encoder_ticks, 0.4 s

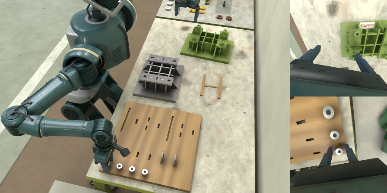R joints 101 120 -103 130 -96 91 10, 213 -473 883, 0 0 -100, 0 -100 0, 41. L joints 0 115 2 108 -66 85 -94, 360 440 1019, -1 1 -100, 93 -36 -1, 110. Torso joints 344. Base. Camera 500 -1037 1875, -17 68 -71, 97 25 0
3195,3416,880,3525,955,3082,2165,41,2050,3356,2068,3279,1298,3010,980,110,344,0,0,2048

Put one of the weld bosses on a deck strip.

3195,3418,882,3525,956,3083,2164,1,2050,3356,2068,3279,1298,3010,980,110,344,0,0,2048
